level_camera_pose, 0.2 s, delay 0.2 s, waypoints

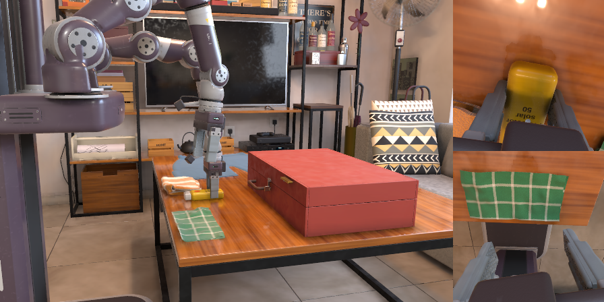R -62 207 1065, -12 99 -6, 47 0 -88, 80. L -50 401 1344, 0 100 0, 25 0 -97, 49. Base. Camera 423, 0 18 98, 100 0 0
R484552516488599494547500412080 L488600586500600500525500403049 B500500500

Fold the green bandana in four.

R485552516 L486599585500600500525500403040 B500499500
